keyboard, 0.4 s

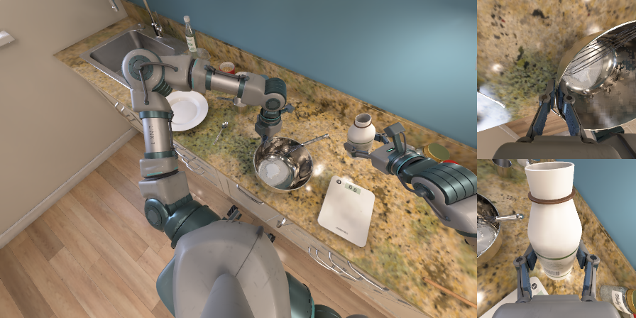R 382 432 269, -10 57 82, 84 -38 37, 64. L 104 530 322, 5 100 -8, 55 -10 -83, 5. Base. Camera 642, 0 90 43, 100 0 0

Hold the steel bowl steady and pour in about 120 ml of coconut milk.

R> a60 f13 s64 k6 q5 l10 x3 L> z2
